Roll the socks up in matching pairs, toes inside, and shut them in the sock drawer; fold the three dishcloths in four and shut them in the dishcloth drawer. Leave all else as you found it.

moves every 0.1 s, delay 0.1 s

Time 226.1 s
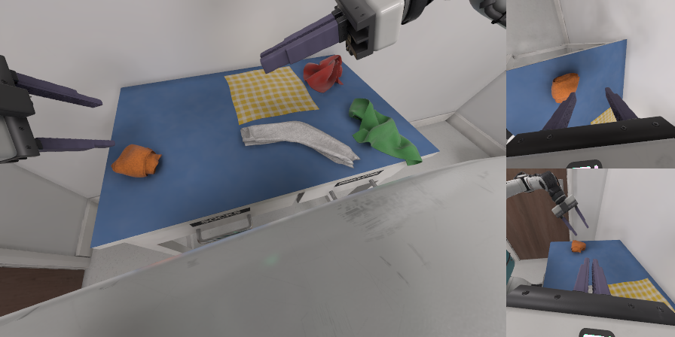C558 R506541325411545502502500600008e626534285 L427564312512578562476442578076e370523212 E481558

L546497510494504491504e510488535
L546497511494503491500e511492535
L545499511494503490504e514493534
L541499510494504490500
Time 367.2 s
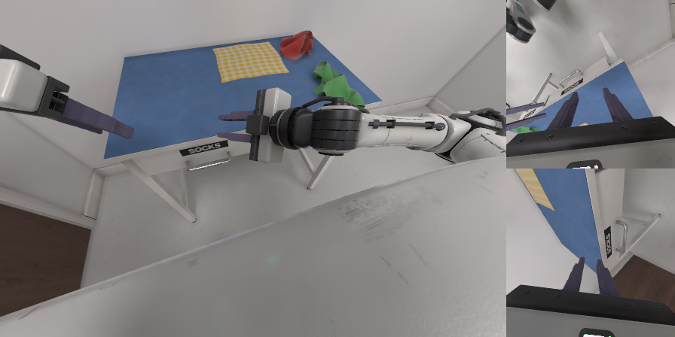C558 R482577324429548551487562423030e603562301 L430566309513590541402505520061e375510222 E481558

R511488509490513501500 L486495502500488500500
R511489509490513501500 L486496501500489499495
R511490510490512501500 L486496501500489499500
R511492511490512501500 L487496501500489500500
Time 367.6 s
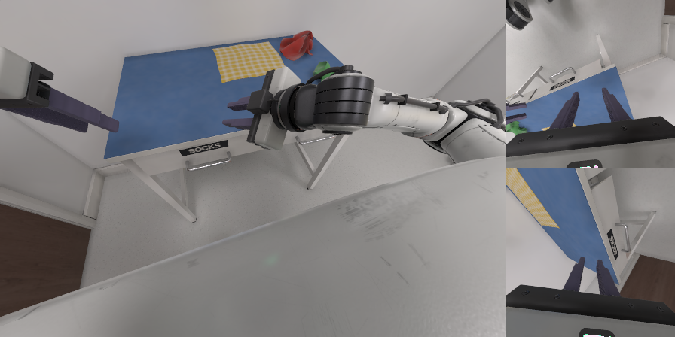C558 R487572329438555556470550418030e599560305 L423564309506590543400506502056e375509220 E481558

R512493511490513501500 L488496501500490500500
R512493509490513501500 L488496501499490500496
R513493509491512501500 L488496501499491499500
R513495509491512502503 L490497501500492499500
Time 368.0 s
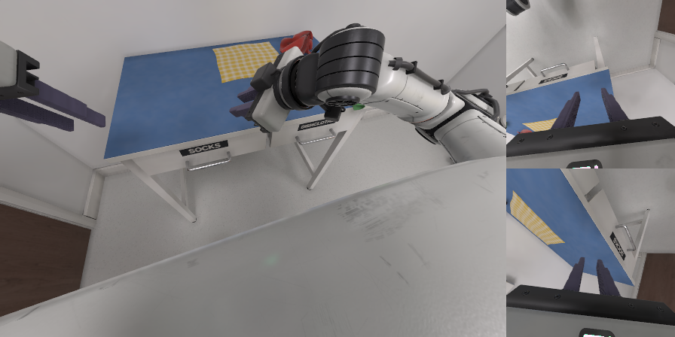C558 R492568333448563558454536419030e595557308 L418562310500591542401506486052e375508220 E481558

R514496509491512502500e499492503 L491497501500492500500
R516496509490512501504 L492498501500493500495
R519496509490512501500 L493498500500494500500
R519496509490513501506 L493498500500494500500
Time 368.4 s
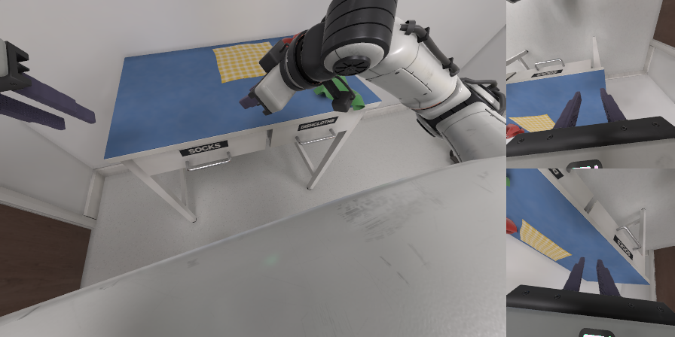C558 R499566337457571556438523425033e594554310 L414561310496591542403507475047e375508220 E481558

R521496510489513501500 L494498501500496500500e502495499
R521496510489513501500 L496499501500497500500
R522497510489514501500
R522498510490513501504e506491499 L500500500500500500497
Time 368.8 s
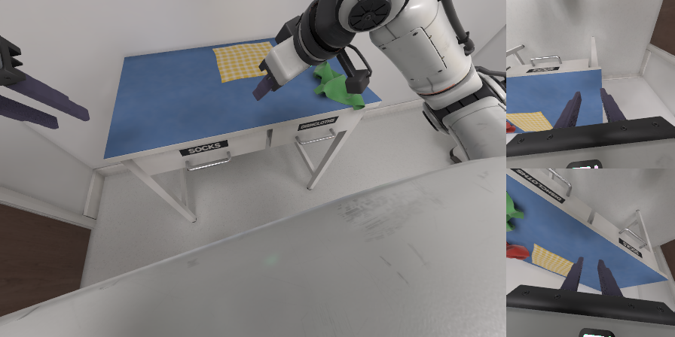C558 R509564341467579551424510436036e595551310 L411560310493591542405507469047e375506219 E481558

R522497510490512501500e510485498
R521498509490512501500e512483497
R520498509491511501500e512484496
R518498508492510501503e508487497
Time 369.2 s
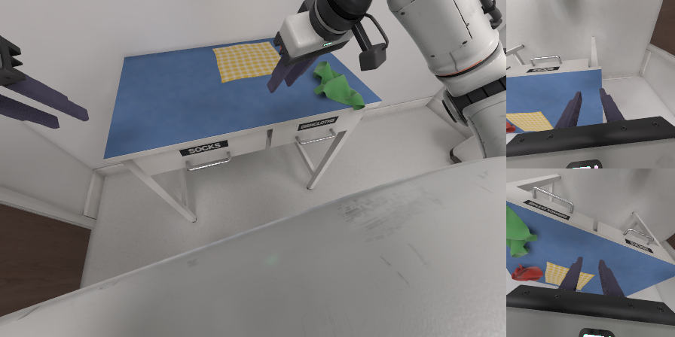C558 R518564346474586544413499451040e599546309 L411560310493591542405507469044e375506219 E481558

R516498507493509501500
R513498506494508501500
R511499505495507501500e504493498
R507500503497504500500
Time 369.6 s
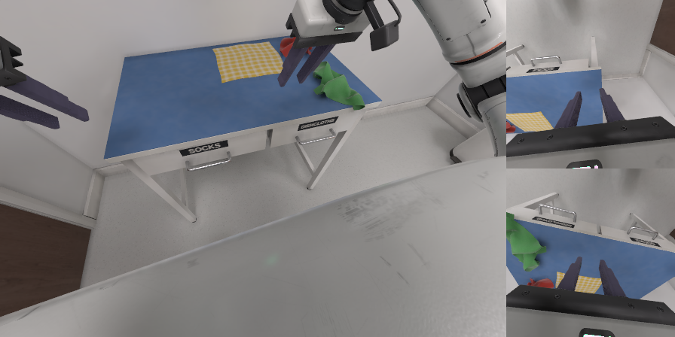C558 R525563349478590538407493464043e601542308 L411560310493591542405507469044e375506219 E481558

R503499501
R500500500500500500503
hold
hold
hold
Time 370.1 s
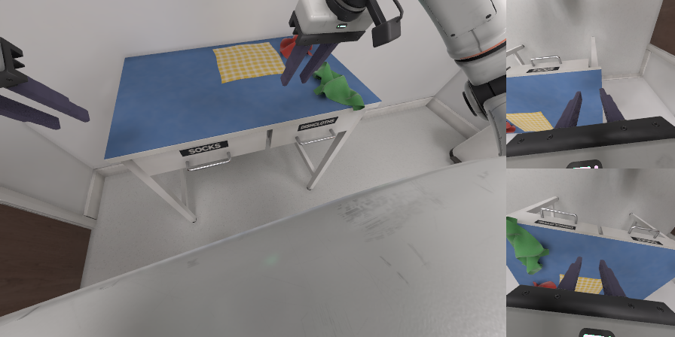C558 R526563349479591537406492466043e602541308 L411560310493591542405507469044e375506219 E481558

hold
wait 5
R500500501
hold
hold
